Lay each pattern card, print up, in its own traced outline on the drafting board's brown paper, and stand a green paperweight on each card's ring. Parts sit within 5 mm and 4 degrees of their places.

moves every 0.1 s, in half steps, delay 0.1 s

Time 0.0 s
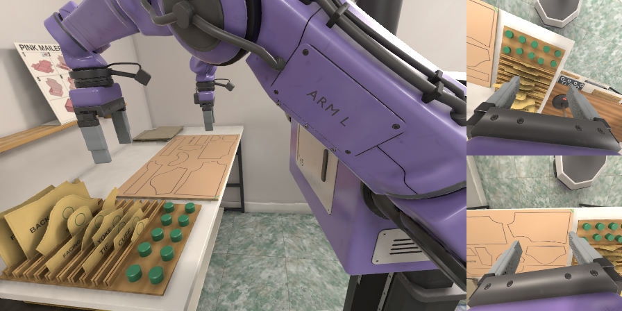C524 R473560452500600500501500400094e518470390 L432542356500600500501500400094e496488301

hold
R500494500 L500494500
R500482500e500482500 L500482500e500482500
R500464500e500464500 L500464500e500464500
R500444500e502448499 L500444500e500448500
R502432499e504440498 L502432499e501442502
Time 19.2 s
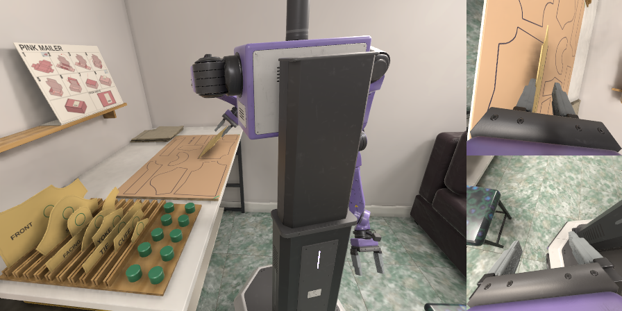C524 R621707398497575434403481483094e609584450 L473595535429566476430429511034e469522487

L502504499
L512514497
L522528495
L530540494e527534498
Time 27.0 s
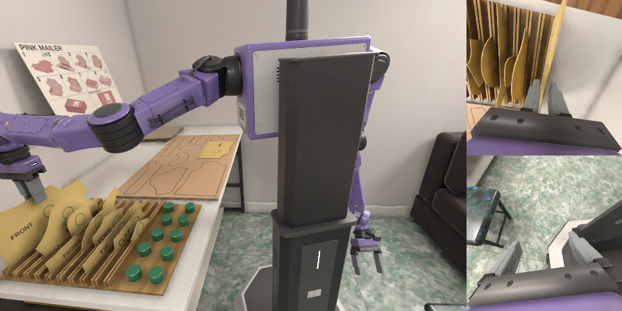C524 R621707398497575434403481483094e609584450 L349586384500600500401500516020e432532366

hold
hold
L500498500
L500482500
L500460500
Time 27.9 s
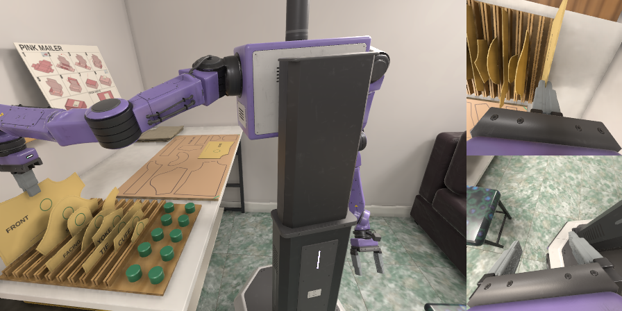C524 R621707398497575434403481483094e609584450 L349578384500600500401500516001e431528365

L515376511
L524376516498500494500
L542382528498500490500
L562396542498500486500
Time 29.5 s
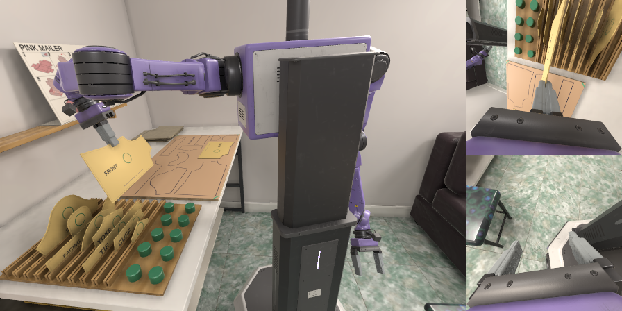C524 R621707398497575434403481483094e609584450 L400561419535593494408536515001e436504360

L632552591497500471500
L631550589497500471500
L629552590497500471500
L629552590495500472500
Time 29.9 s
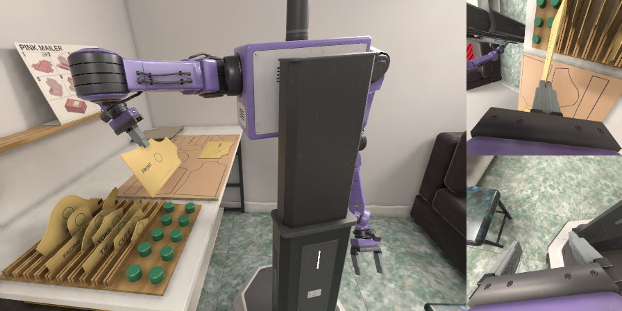C524 R621707398497575434403481483094e609584450 L419569433548587492414549514001e431505364

L627552589496500474500
L623552586496498474500
L614554579497498476500
L602558571497498477500
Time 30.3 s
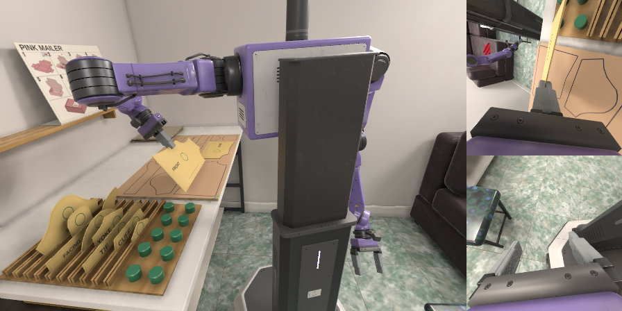C524 R621707398497575434403481483094e609584450 L438577446560579490422561513001e423508374

L585564560499500481500
L567568548501500487500
L544564534501498491500
L525556520
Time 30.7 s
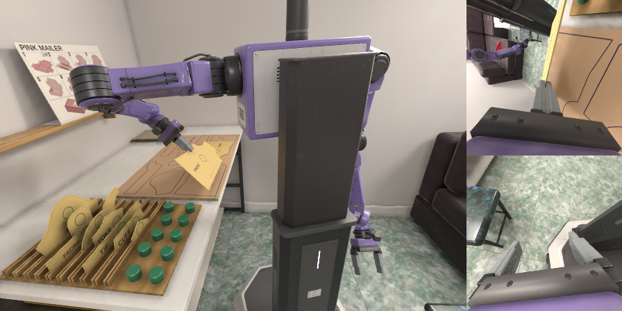C524 R621707398497575434403481483094e609584450 L452586456568572488429569511001e416512386

L512538508
hold
hold
hold
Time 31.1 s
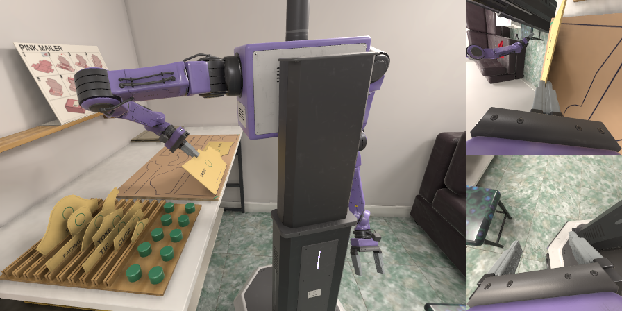C524 R621707398497575434403481483094e609584450 L456593458570571489430571511001e413514391

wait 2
L500504500
L500508500500500500533
L500510500
hold
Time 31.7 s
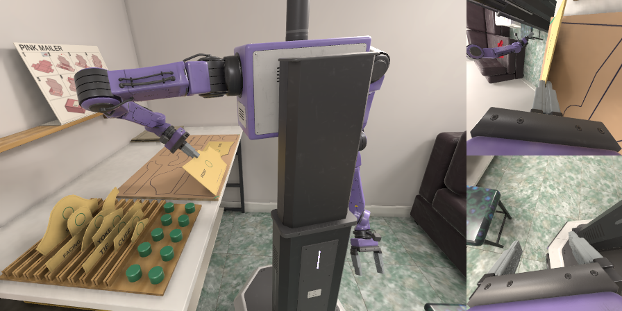C524 R621707398497575434403481483094e609584450 L456594458570571489430571511013e413514391

hold
L498502501
L486516502
L474530504
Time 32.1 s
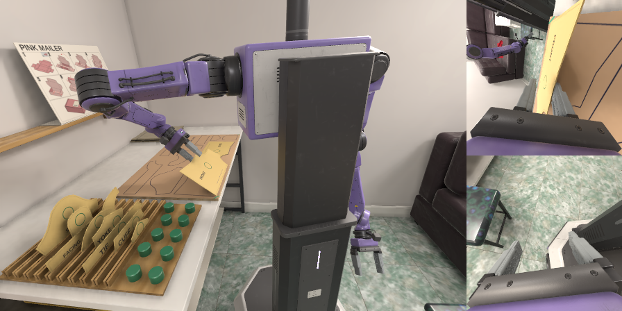C524 R621707398497575434403481483094e609584450 L456595458570571489430571511034e413514392

L464544506
L462550507
L464552506
L469552504
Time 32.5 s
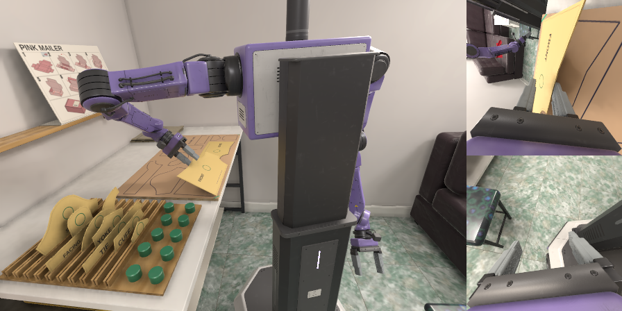C524 R621707398497575434403481483094e609584450 L451600459570571489430571511034e412515395

L474548504
L479546502
L484542502
L486536502
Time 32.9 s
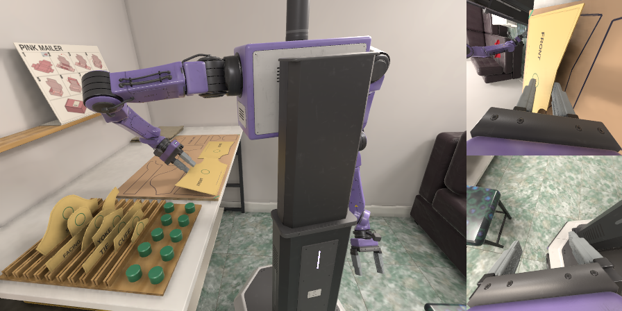C524 R621707398497575434403481483094e609584450 L447608460570571489430571511034e411516400

L482524503
L477510503
L474488504
L476468503
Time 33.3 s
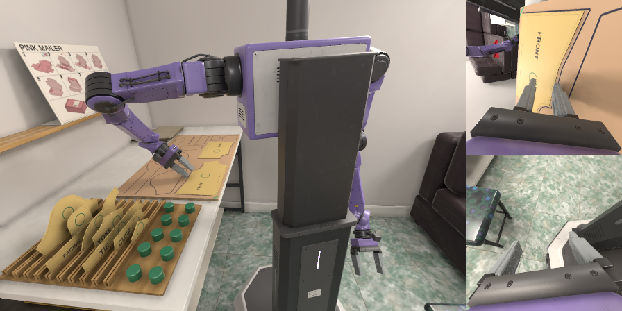C524 R621707398497575434403481483094e609584450 L444612460570571489430571511034e410517404

L479450502
L487440501
L494446500
L498458501
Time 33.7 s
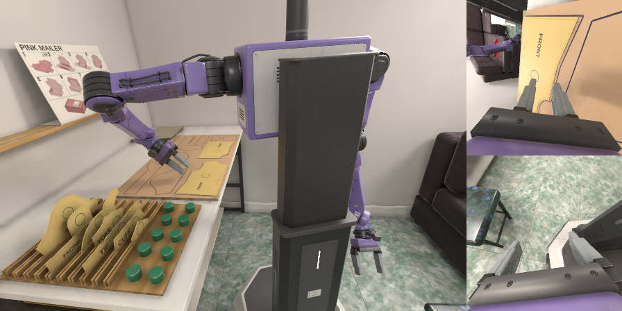C524 R621707398497575434403481483094e609584450 L441606461570571489430570511034e411516400

L498474501
hold
hold
hold
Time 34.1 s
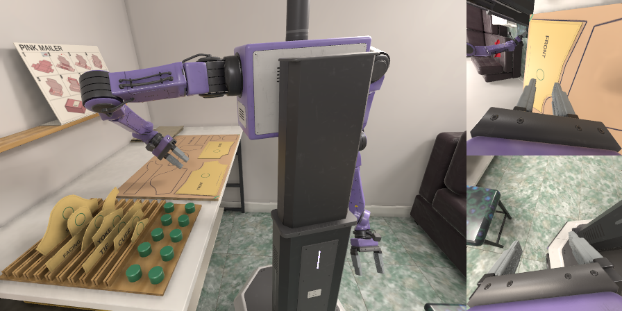C524 R621707398497575434403481483094e609584450 L441601461570571489430570511034e411516397

hold
B500500500
B505500499
B514500498
B525500499
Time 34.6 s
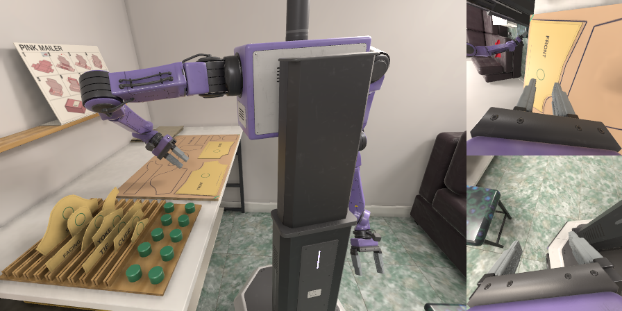C524 R621707398496575434403481483094e609584451 L441601461570571489430570511034e411516398

B536500502
L500502506 B546501503
B554501501
B560501500
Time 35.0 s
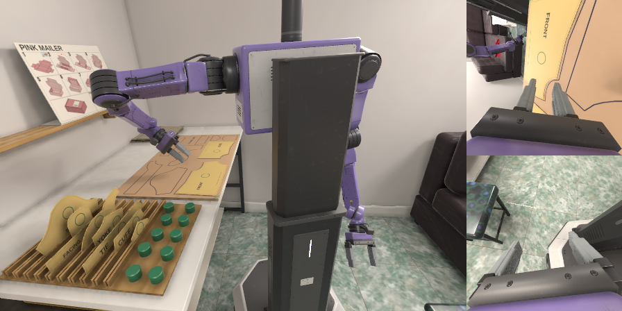C524 R619707410495575434403481486094e608584462 L440601477569571487430570513034e409516414

B566501496
B571501495
B574501493
B574501492
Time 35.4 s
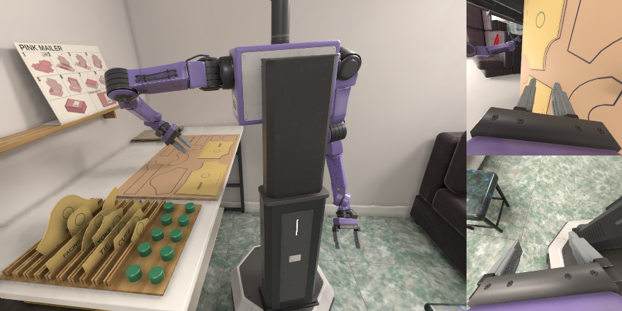C524 R615707434494575434403481487094e605584487 L438601504569571486430570514034e406516442

B573501491
B570501490
B566501490
B560501490
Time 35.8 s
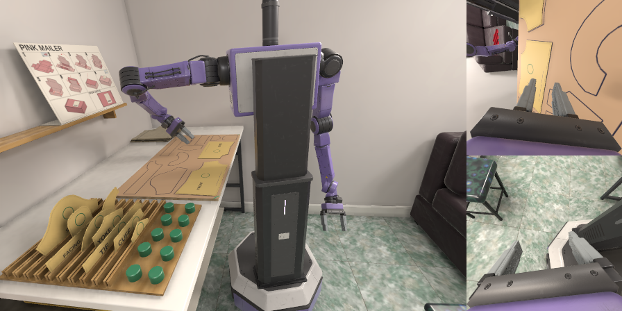C524 R612707462493575434402481489094e603584515 L436601536569571485431571515034e403516474

B553501490
B544501491
B535501492
B525501494
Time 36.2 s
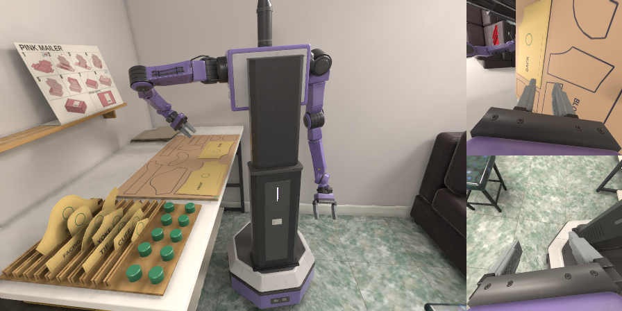C524 R610707482491575434402481491094e602584535 L435601560569571483431571516034e401516499

B514501496
B505501500
B501501510
B502501523
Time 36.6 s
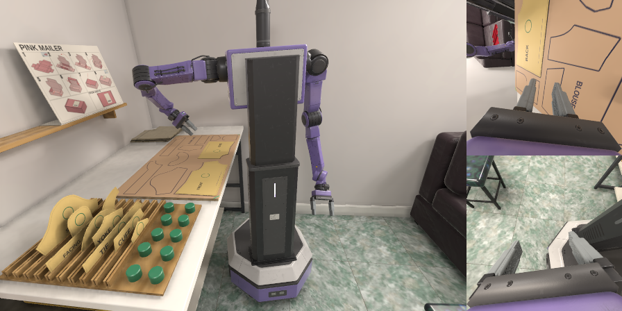C524 R609707489490575434402481492094e602584541 L435601568568571482431571517034e400516507

L499500498 B505501537
B507501547
B508501556
R501500502 L499500498 B509502564
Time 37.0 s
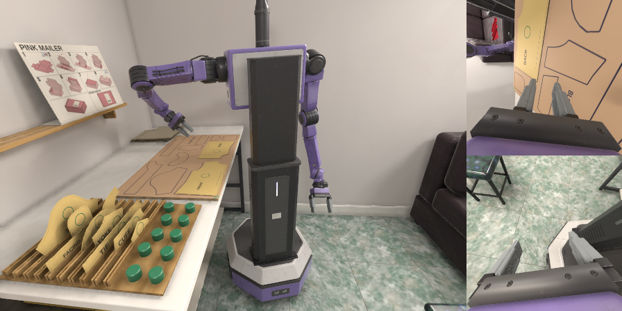C524 R610707497496575434403481484094e598584549 L430601560570571489430570511034e401516497

B510502572
B511502577
B512502580
L500500500 B513502583
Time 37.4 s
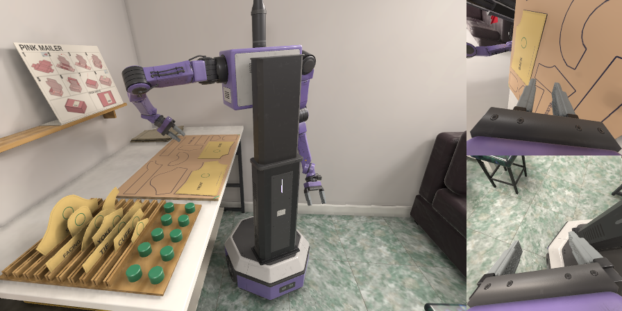C524 R609707516509575434408481465094e588584564 L421601542570571503429570497034e404516474

B512502584
B512502583
R500500500 B511502580
B511502575
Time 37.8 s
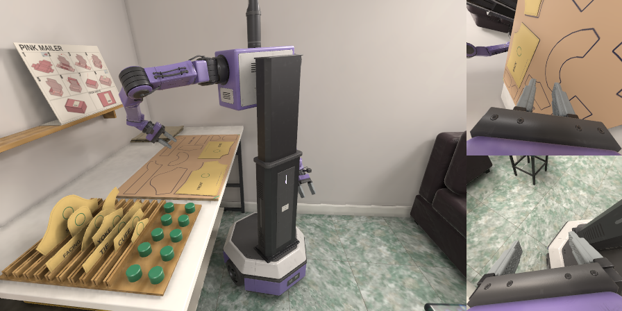C524 R604707538524575438419481444094e571584580 L414601519568571519432571481034e414516450

B509502569
B508502561
B507502552
B506502542
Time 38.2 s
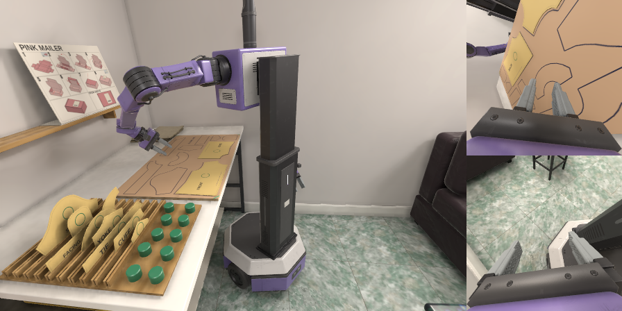C524 R595707555536575444432481430094e555584590 L413601500563571532437571468034e427516431

L499500503 B504502531
R502500499 B502502519
hold
R501500497
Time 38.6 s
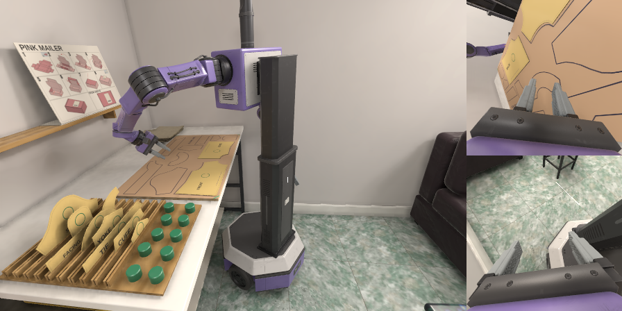C524 R590707563541575448438481424094e547584594 L414601491560571538440571462034e434516424

hold
hold
R500500500
hold
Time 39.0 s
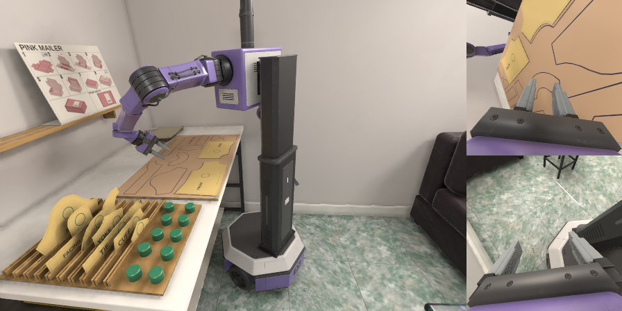C524 R590707563541575448439481423094e547584594 L414601490559571538440570462034e434516424

hold
R500500500 L499498477497504503483 B500500500
L498498451495508509500
L496498411491516515500
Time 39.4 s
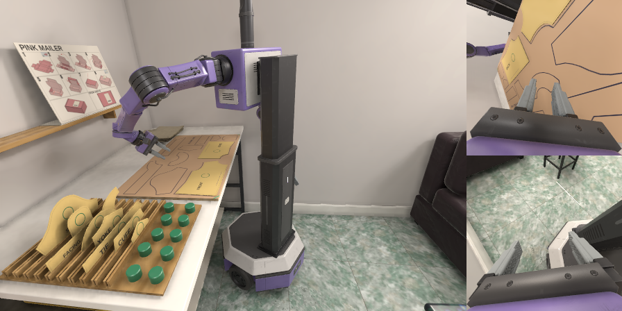C524 R590707563541575448439481423094e547584594 L414601490559571538440570462019e434516423

L495498381489522522500
L493496356486526525500
L492496343487528527500
L491494335486530529500
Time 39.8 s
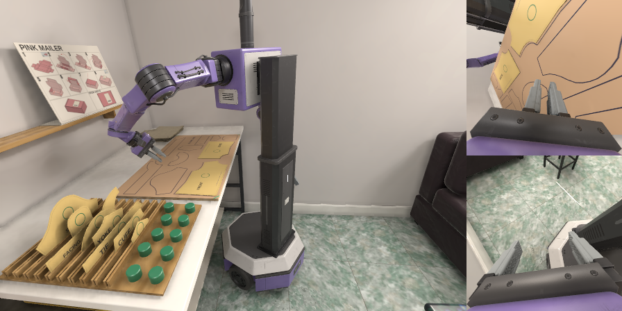C524 R590707563541575448439481423094e547584594 L413601475555578529430563465017e442514419

L491494333486532529500
L491494333487532531500
L491494333489532531500
L489494334491530532500
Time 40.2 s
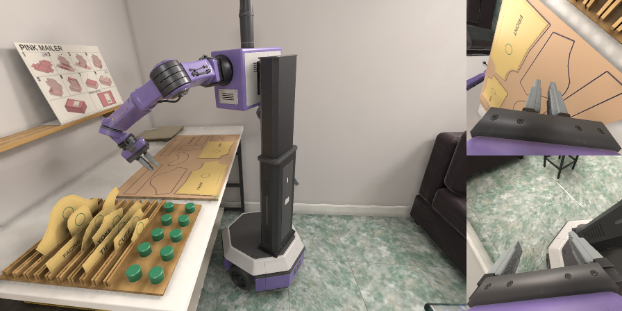C524 R590707563541575448439481423094e547584594 L411600450546587516417549473017e455512414

L489492334491530532500
L489492334494530533500
L489492336494532533500e580528495
L489494336496530532500e573538498
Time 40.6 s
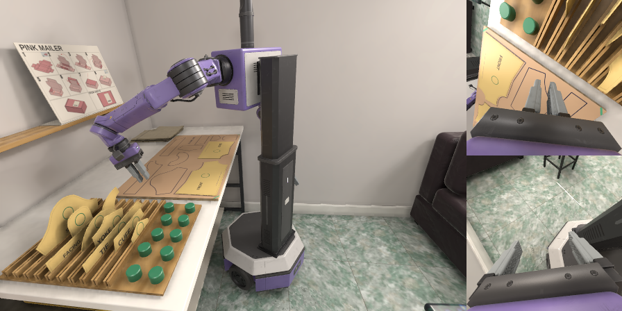C524 R590707563541575448439481423094e547584594 L409599425532594506407533485017e467512412

L488494339496530532500e568546503
L488496343498530531500
L488498347498530531500
L490504359499528530500
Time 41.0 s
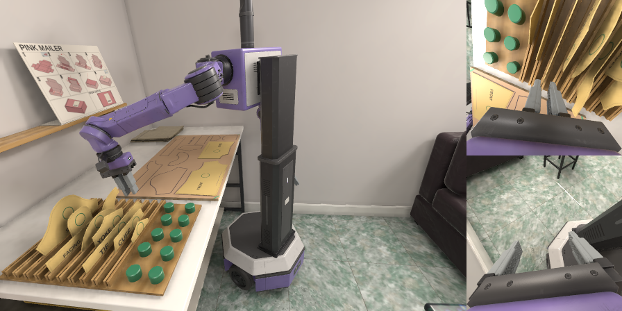C524 R590707563541575448439481423094e547584594 L407598401517599501401517500017e477518411

L492512374501524528500
L494522405500518522500e503546507
L494528438e497542508
L496524469e495526504
